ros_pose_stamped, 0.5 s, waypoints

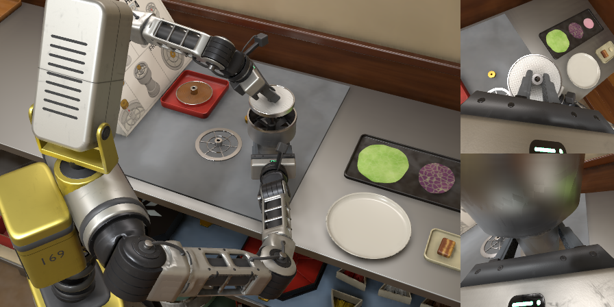R 552 159 82, 47 87 -17, 88 -47 0, 74. L 551 158 259, 63 -8 -78, -13 -99 0, 20. Base. Camera -73 -859 1250, 31 63 -71, 88 -47 -3
right_pose: {position: {x: 0.5520, y: 0.1586, z: 0.0824}, orientation: {x: -0.658, y: -0.392, z: -0.552, w: 0.330}}
right_gripper: {position: 0.0743}
left_pose: {position: {x: 0.5511, y: 0.1581, z: 0.2590}, orientation: {x: 0.940, y: -0.060, z: 0.334, w: 0.022}}
left_gripper: {position: 0.0204}
base: {forward: 0.0000, left: 0.0000, turn_left: 0.000}

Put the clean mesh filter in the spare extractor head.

right_pose: {position: {x: 0.5523, y: 0.1587, z: 0.0826}, orientation: {x: -0.658, y: -0.392, z: -0.552, w: 0.330}}
right_gripper: {position: 0.0645}
left_pose: {position: {x: 0.5507, y: 0.1564, z: 0.2445}, orientation: {x: 0.940, y: -0.059, z: 0.334, w: 0.022}}
left_gripper: {position: 0.0108}
base: {forward: -0.0003, left: 0.0000, turn_left: 0.000}
